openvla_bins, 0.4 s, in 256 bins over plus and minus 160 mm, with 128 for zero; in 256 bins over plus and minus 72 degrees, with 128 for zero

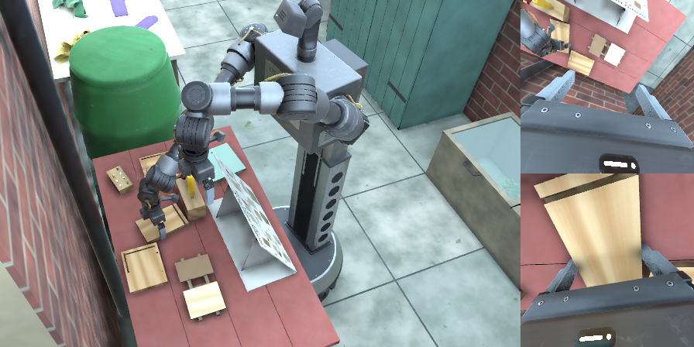R -394 194 1884, -4 65 76, 54 65 -54, 109. L -168 34 1353, -4 66 75, 56 64 -53, 110. Base. Camera 1576, 4 -66 -75

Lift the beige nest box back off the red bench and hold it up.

129 102 98 129 137 136 162 128 129 129 128 128 129 162 128 128 128
